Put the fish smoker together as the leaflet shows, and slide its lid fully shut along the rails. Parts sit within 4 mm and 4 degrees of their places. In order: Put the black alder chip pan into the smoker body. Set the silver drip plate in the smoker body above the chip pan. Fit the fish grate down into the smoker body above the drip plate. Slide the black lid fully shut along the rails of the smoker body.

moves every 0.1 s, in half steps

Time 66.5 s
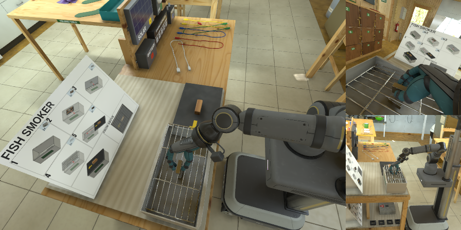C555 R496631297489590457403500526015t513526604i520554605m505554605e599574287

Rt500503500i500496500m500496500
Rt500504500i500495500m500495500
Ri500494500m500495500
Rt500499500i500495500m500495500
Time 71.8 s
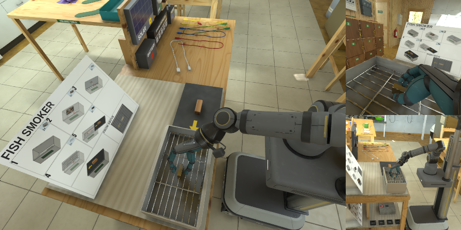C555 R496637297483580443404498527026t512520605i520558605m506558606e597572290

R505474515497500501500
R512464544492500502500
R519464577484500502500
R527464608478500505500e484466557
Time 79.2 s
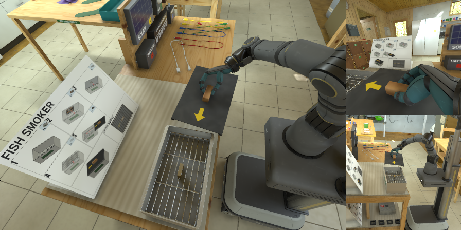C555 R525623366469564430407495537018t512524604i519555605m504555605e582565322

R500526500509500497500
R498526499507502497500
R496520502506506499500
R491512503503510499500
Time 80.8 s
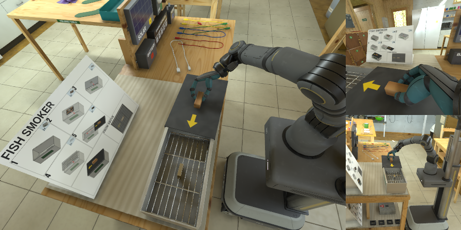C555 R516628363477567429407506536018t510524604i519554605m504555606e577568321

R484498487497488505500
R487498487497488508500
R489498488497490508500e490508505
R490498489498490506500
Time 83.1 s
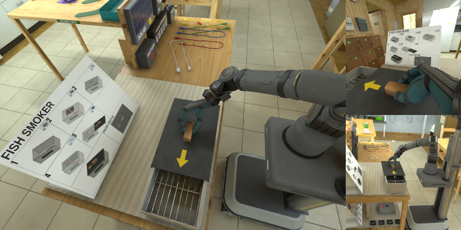C555 R504628326480564426404502528018t512523604i519554605m504554605e589566305

R473496394e536506456
R474496397
R476496408
R480496420
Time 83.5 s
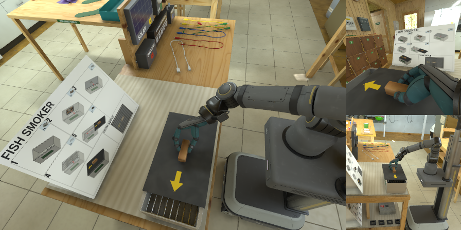C555 R500628309480564426404502527018t512524604i519554605m504554605e594567299

R487496444499502502500
R492496461
R493496474
R494496480500500500500
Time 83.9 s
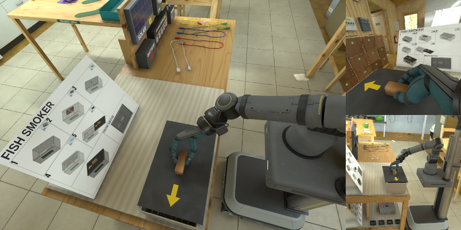C555 R497628300479564426404501528018t512524604i519554605m504554605e596568296

R494498484
R496496488
R498496492
hold
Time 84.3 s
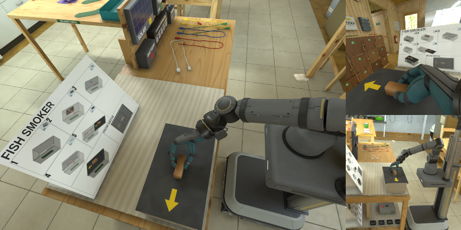C555 R497628298479564426404501528018t512524604i519554605m504554605e597569295

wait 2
R501500498t503514496i499493498m500493497
Rt501500500i500499500m500499500
Rt500499500i500501500m500501500
Rt501499500i500502500m500502500
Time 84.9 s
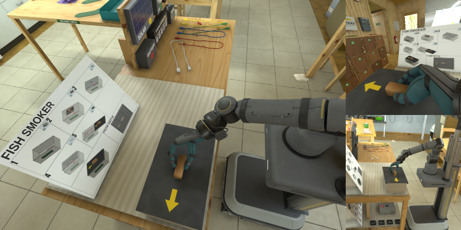C555 R497628297479564426404501528022t511521604i519556606m504556606e597569295

Rt501499500i500502500m500502500
Rt501498500i500503500m500502500
Rt501492500i500508500m500508500
Rt500490500i500510500m501510500
Rt500492500m501508499
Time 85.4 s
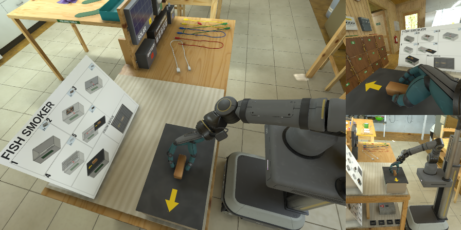C555 R497628297479564426404501528032t512517604i519561606m504561606e597569295

hold
Rt501498500i501502500
Rm500501500
hold
R499498502
hold
R499496502
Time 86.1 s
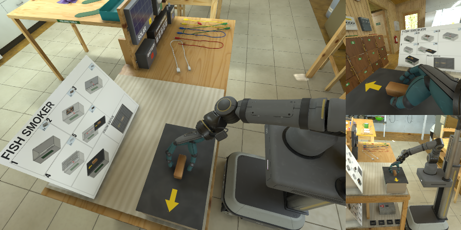C555 R497628297479564426404501528044t513511604i520568606m505568605e597569295

R501490503
R501478503
R506456502e523488505
R514430497e541482507
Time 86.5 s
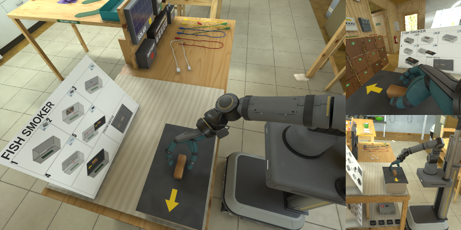C555 R497624297479564426404501528044t513511604i520568606m505568605e598568296

R526410493e559480508
R540398490e571484501
R542408491
R534430491
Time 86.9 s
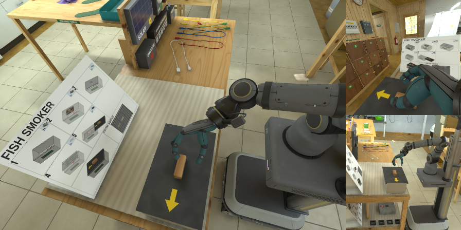C555 R503608295479564427404501528044t513511604i520568606m505568605e609565296

R522456495
hold
R503490502
hold
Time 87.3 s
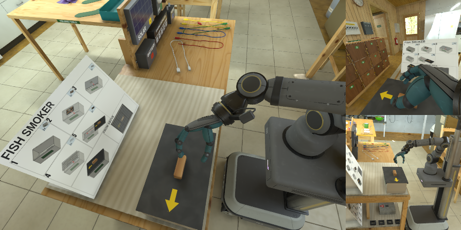C555 R505604295479564426404501528044t513511604i520568606m505568605e612565295

R499498502
hold
hold
hold
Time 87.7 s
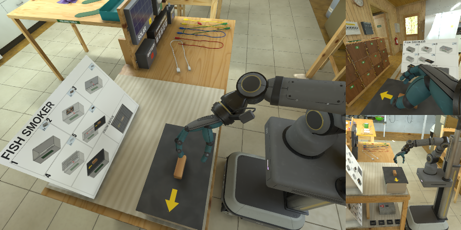C555 R505604295479564426404501528044t513511604i520568606m505568605e612565295

hold
hold
hold
hold
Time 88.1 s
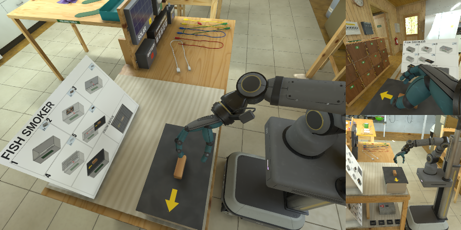C555 R505604295479564426404501528044t513511604i520568606m505568605e612565295

done
